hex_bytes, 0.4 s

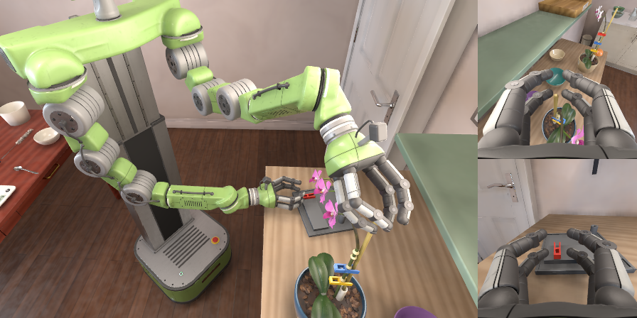R 177 762 638, 99 5 15, 15 0 -99, 30, tips 18 -23 146, 18 23 146, -18 23 146, -18 -23 146. L 215 384 257, 32 47 -82, -93 -1 -37, 13, tips 18 15 147, 18 -14 147, -18 -14 147, -18 15 146. Base. Camera 826, -3 68 73, 100 5 0

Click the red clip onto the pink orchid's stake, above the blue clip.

74D7F98BD800800800C36800800800800800800800800800800800800800800800800800800E4F800800800800800800800800800800800800800800800
